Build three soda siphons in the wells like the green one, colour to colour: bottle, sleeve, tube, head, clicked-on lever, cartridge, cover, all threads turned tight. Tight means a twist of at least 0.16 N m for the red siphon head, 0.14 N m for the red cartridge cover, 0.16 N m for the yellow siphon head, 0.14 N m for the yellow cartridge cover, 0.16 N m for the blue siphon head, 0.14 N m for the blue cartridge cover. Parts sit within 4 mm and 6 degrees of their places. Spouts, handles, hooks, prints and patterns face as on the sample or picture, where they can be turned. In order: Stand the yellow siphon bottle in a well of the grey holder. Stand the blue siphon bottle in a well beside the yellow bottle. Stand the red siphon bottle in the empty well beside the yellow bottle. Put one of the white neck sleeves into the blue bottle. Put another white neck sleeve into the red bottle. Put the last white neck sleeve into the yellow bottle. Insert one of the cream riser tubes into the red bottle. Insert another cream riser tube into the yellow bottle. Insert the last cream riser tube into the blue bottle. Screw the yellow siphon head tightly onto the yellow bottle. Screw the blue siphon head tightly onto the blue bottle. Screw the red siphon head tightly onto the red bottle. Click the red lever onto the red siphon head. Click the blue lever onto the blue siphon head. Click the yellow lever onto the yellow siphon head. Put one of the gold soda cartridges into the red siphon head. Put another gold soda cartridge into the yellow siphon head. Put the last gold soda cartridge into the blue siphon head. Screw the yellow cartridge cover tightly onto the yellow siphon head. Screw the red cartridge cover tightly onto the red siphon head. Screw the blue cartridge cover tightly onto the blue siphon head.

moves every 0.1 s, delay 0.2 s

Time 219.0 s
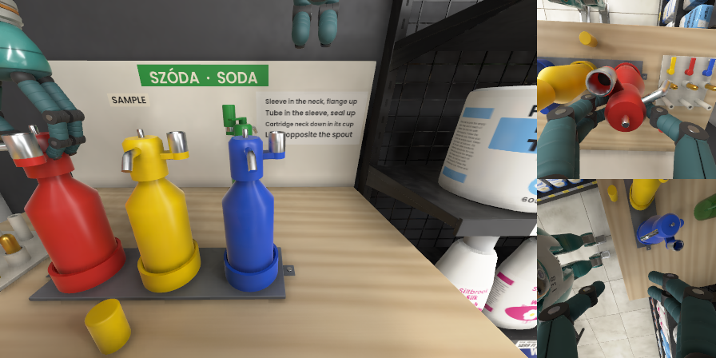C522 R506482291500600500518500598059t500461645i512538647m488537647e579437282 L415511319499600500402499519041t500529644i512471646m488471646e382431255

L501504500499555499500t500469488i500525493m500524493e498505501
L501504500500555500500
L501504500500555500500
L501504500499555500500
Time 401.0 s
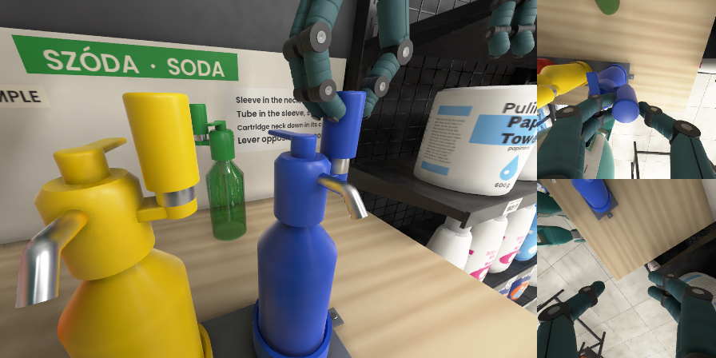C522 R567481306500600500518500598059t500461645i512538647m488537647e619440255 L516496296500600500598500519025t500522645i512479646m488480646e442433283

L500503500500553500500
L500503500500554500500
L500503499500553501500
L500503499500553501500
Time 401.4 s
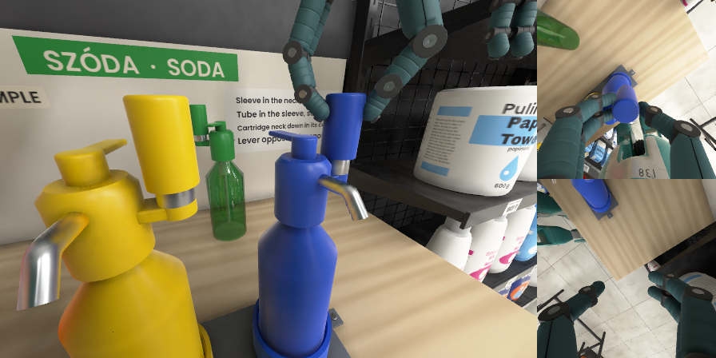C522 R567481306500600500518500598059t500461645i512538647m488537647e619440255 L516496296500600500583500444025t500522645i512479646m488480646e442438284

L500503500499553500500
L499503500499553500500
L499503500499553500500e499507502
L499503500500554500500
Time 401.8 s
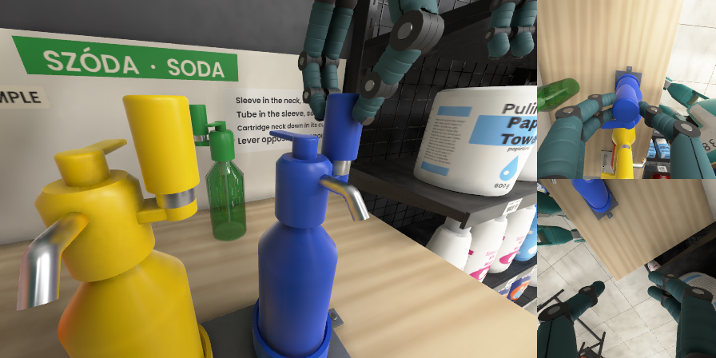C522 R567481306500600500518500598059t500461645i512538647m488537647e619440255 L516496296500600500521500402025t500522645i512479646m488480646e441442286

L500503500500553500500
L500503500500548501500
L500503500500541501500
L500503500499524500500
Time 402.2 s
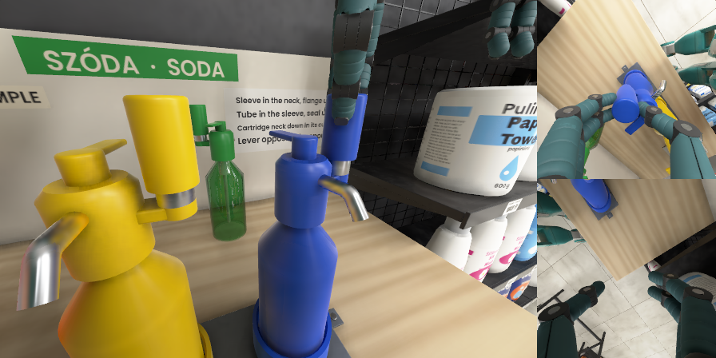C522 R567481306500600500518500598059t500461645i512538647m488537647e619440255 L516496296500600501449501414025t500522645i512479646m488480646e441445286

L500503500499509500500
hold
hold
L500501499t500487496i500511497m500509498
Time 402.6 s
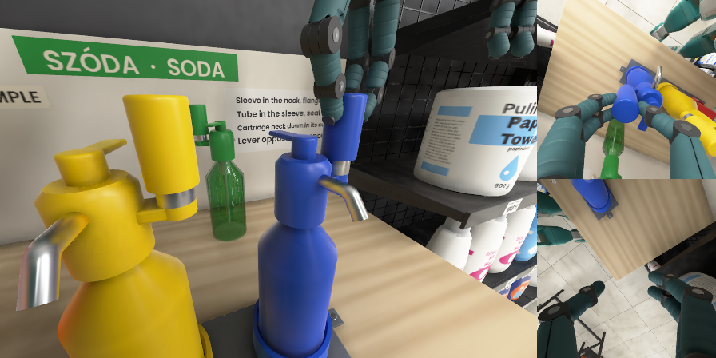C522 R567481306500600500518500598059t500461645i512538647m488537647e619440255 L515496296500600500431500427025t500522645i512479646m488480646e441446287

L500500499t500496499i500504499m500503499
Lt500501500i500499500m500499500
L500500500500497500500t500502500i500498500m500498500
L500500500500482500500t500503500i500497500m500497500
L501500500500464500500t500504500i500496500m500496500
L501500500500452500500t500507500i500493500m500492500
